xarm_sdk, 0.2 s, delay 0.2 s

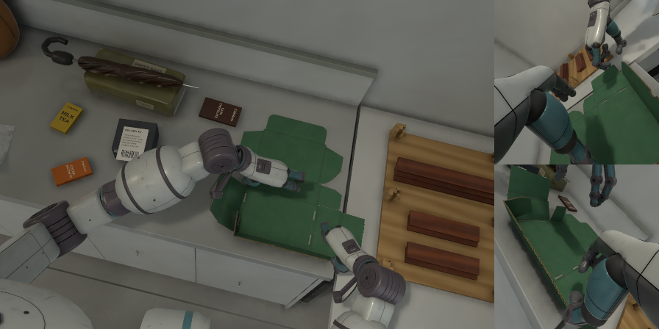R 386 -556 96, 13 0 -99, 92 38 12, 23, tips 24 28 133, 25 89 135, 8 54 93. L 533 -369 187, 21 -18 -96, 6 98 -17, 119, tips 22 14 152, 30 -129 154, 6 -130 154. Base. Camera 31 -229 1342, 43 -5 -90, 7 -99 9
right.set_servo_cartesian([385.7, -556.0, 96.1, 172.9, 2.7, 112.1])
right.set_gripper_position(166)
right.move_thumb(24.1, 27.7, 133.3)
right.move_index(24.9, 88.6, 135.0)
right.move_middle(8.5, 54.0, 92.6)
left.set_servo_cartesian([532.8, -369.3, 186.9, -169.9, 12.8, 178.8])
left.set_gripper_position(850)
left.move_thumb(21.8, 13.6, 151.9)
left.move_index(29.7, -129.2, 153.7)
left.move_middle(5.5, -130.0, 154.2)
base.move(0.0, 0.0, 0.0)

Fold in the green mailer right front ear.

right.set_servo_cartesian([383.0, -559.7, 57.5, 170.1, 1.9, 97.7])
right.move_thumb(24.2, 27.6, 133.3)
right.move_index(24.6, 88.4, 134.9)
right.move_middle(8.5, 54.0, 92.7)
left.set_servo_cartesian([530.2, -394.1, 102.5, -175.9, 9.7, 175.8])
left.set_gripper_position(670)
left.move_thumb(21.8, -2.3, 152.8)
left.move_index(29.6, -114.6, 154.4)
left.move_middle(5.6, -113.6, 154.2)
base.move(-0.1, 0.0, 0.0)
